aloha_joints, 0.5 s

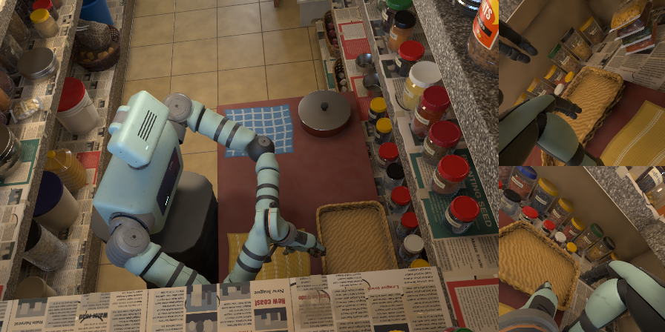R joints 64 29 -25 105 86 -141 100, 552 -116 1041, -1 -1 -100, 100 2 -1, 81, tips 9 -11 103, 18 89 104, 3 90 105. L joints 83 10 -65 77 72 -115 123, 533 -94 924, 0 3 -100, -99 -13 -1, 81, tips 13 10 103, 18 -89 104, 3 -89 105. Torso joints 241. Base. Camera 618 -571 2270, -20 49 -85, 97 21 -11
[1.443, 0.166, -1.142, 1.351, 1.262, -2.013, 2.150, 1.00, 0.013, 0.010, 0.103, 0.018, -0.089, 0.104, 0.003, -0.089, 0.105, 1.115, 0.514, -0.430, 1.837, 1.506, -2.455, 1.741, 1.00, 0.009, -0.011, 0.103, 0.018, 0.089, 0.104, 0.003, 0.090, 0.105, 0.241, 0.000, 0.000, 0.000]

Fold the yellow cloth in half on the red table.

[1.462, 0.139, -1.148, 1.307, 1.290, -2.053, 2.156, 1.00, 0.013, 0.010, 0.104, 0.017, -0.089, 0.104, 0.003, -0.089, 0.105, 1.119, 0.509, -0.441, 1.837, 1.505, -2.463, 1.779, 1.00, 0.034, -0.010, 0.102, 0.018, 0.089, 0.104, 0.003, 0.090, 0.105, 0.241, -0.082, 0.047, 0.002]
